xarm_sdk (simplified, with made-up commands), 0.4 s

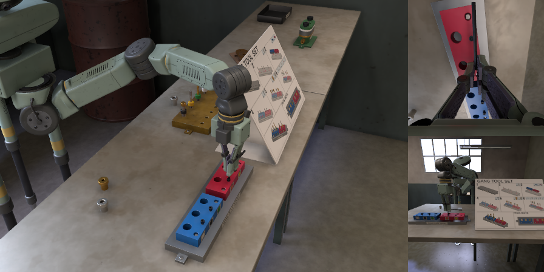R 832 28 97, 1 0 -100, 99 -17 1, 4. Base. Camera 1118 -764 767, -34 75 -56, 91 41 -1
arm.set_servo_cartesian([831.8, 28.1, 97.3, 179.7, 0.1, 80.4])
arm.set_gripper_position(26)
base.move(0.0, 0.0, 0.0)

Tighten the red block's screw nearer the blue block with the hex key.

arm.set_servo_cartesian([829.4, 27.1, 91.0, 180.0, 0.0, 123.3])
arm.set_gripper_position(0)
base.move(-0.1, 0.0, 0.0)
